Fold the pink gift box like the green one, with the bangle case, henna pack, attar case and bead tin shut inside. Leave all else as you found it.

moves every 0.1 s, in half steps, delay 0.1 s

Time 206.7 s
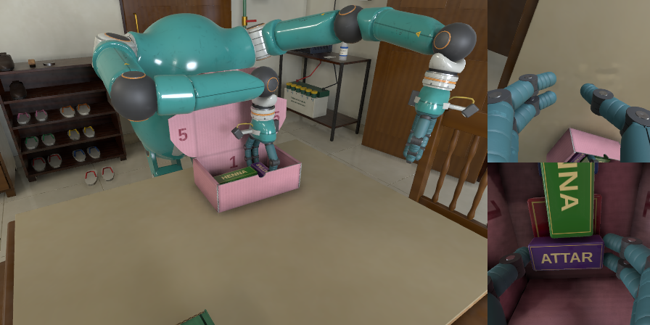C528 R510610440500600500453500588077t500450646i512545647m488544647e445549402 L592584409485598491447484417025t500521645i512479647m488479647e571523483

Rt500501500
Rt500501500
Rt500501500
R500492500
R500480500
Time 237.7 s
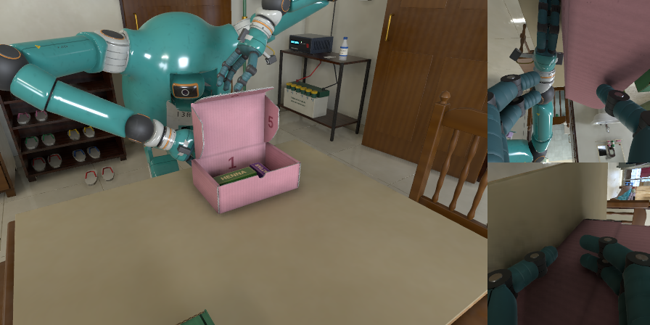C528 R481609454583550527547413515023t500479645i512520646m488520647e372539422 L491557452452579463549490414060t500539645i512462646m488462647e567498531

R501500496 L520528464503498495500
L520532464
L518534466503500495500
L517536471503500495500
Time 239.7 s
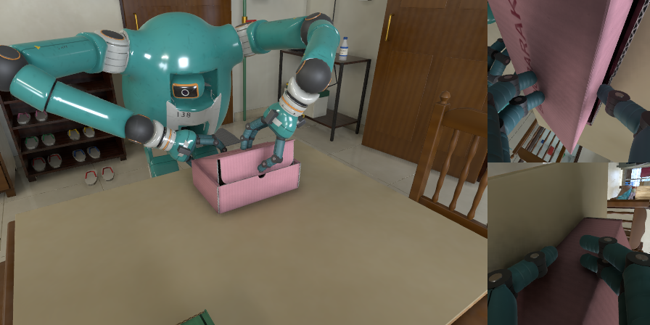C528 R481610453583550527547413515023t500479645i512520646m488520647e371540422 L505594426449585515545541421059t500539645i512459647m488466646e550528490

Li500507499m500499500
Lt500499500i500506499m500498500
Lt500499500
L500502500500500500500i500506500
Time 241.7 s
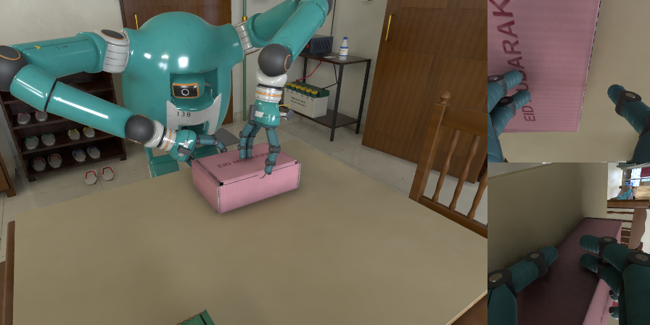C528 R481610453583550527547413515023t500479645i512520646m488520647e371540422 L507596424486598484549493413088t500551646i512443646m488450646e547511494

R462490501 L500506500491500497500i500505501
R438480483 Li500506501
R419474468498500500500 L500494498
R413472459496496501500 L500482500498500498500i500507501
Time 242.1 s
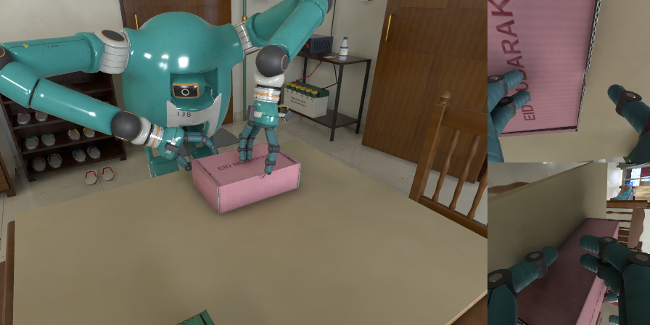C528 R471607452583550526547413515023t500479645i512520646m488520647e361539427 L507596424487597480549489414087t500552646i512444647m488450646e547509495

R418470454492490501500 L509468504i500504500
R426466452486484502500 L521460513498504500500
R438460450478476502500 L546464528499510504500i500500499
R446458447472468503500 L571474544499514504500
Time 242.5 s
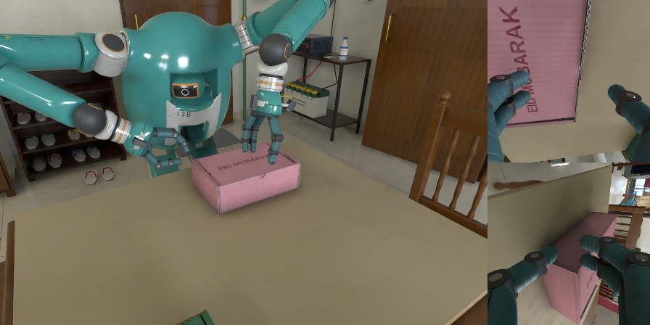C528 R453600442580553529547416526023t500479645i512520646m488520647e343535440 L510589425487597479547487413084t500552646i512450647m488450646e549506498

R452458446467464506500 L585480554499516504500
R454460445465462506500 L585480556499518506500
R451460444464462504500 L588480557499518506500
R454460445466462504500 L588480557499518506500e549510579
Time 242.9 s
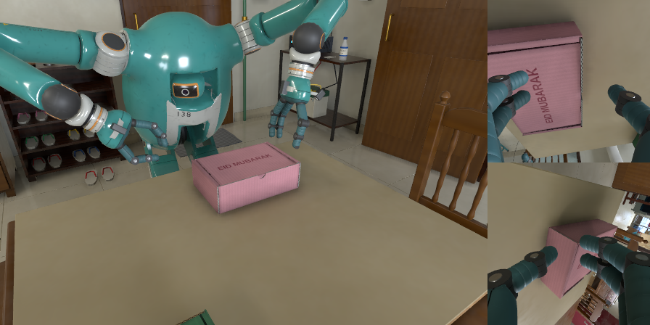C528 R442591431569564534538428558023t500479645i512520646m488520647e340527444 L527585437480596480537488408085t500552646i512450646m488450646e563507513

R467470461476472504500 L589480555499518504500e540510576
R484484480486486502500 L587482555499518504500e533512571
R495496493 L588482557499518506500
L585482554499516506500
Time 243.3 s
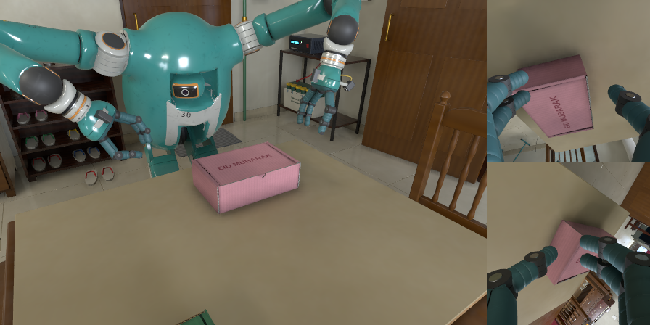C528 R436585424562571535528439574023t500479645i512520646m488520647e340525445 L546580449474595482525488404085t500552646i512450646m488450646e573510530

L555488535498510502500
L521496513500504500500
hold
hold
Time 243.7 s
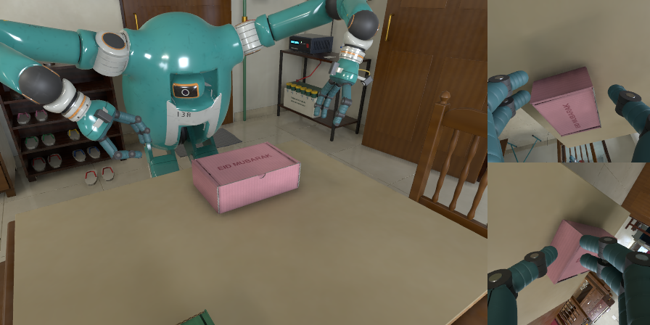C528 R436586424562571535529439574023t500479645i512520646m488520647e340525445 L555578455470594483519488403085t500552646i512450646m488450646e576512539

R498492498t500496501i500504501m500504500 L505492503
R493484497t500487501i500513501m500512500 L511484506
R491480496t500480500i500520500m500520500 L511480506
R491482496t500481500i500519500m500519500 L511482506
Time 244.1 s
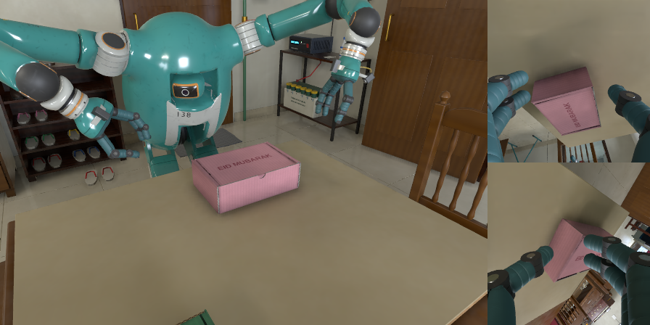C528 R435583423562571535529439574038t500471646i512527647m488527647e340525446 L557576456470594483519488402085t500552646i512450646m488450646e576512540

R493482495 L511482506
R493482495 L512480508
R491480496 L512480508
R491482496 L511482506
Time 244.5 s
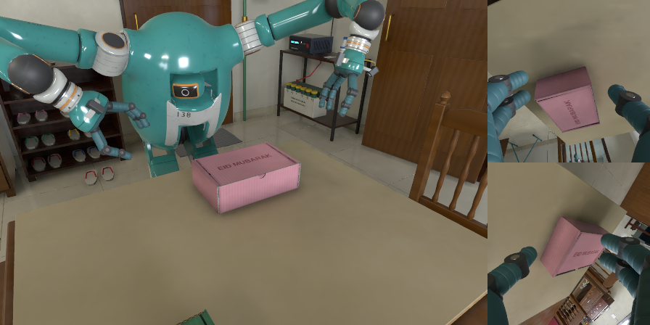C528 R433579422562571535529439574069t500456646i512542647m488542647e339523447 L559572457470594483519488403085t500552646i512450646m488450646e576511542

R493482495 L513482506
R493484495 L511484506
R495488497 L507490505
L502496502
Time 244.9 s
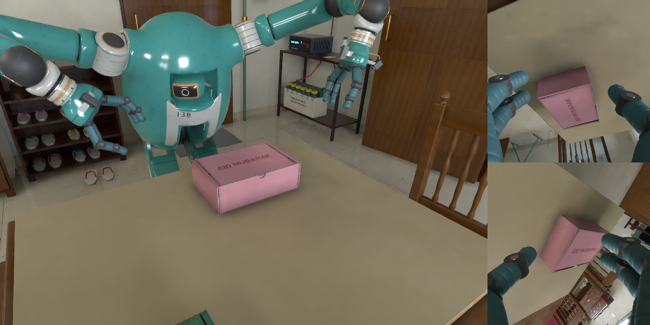C528 R432576421562571535529439574069t500456646i512542647m488543647e339522448 L561568459470594483519488403085t500552646i512450646m488450646e576510543

R500500500
hold
hold
hold
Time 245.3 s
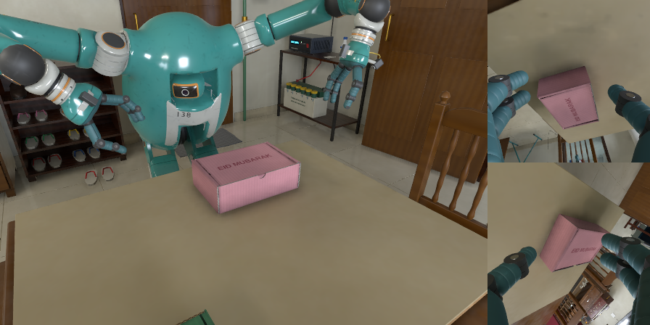C528 R432576421562570535529439574069t500456646i512542647m488543647e339522449 L562568459470594483519488403085t500552646i512450646m488450646e576510543

hold
hold
hold
hold
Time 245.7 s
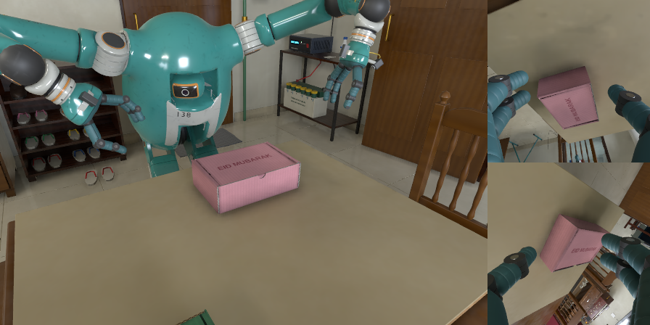C528 R432576421562570535529439574069t500456646i512542647m488543647e339522449 L562568459470594483519488403085t500552646i512450646m488450646e576510543

done
